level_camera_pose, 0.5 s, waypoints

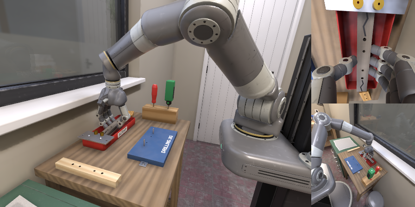R -171 305 660, -3 99 13, -95 -7 31, 24, tips 0 -24 175, 30 23 178, 0 23 177, -30 23 177. Camera 1200, 1 29 96, 100 -5 0
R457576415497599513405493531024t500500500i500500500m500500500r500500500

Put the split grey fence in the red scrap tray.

R457578415494600503405493532009t500521491i500488496m500489497r500489497
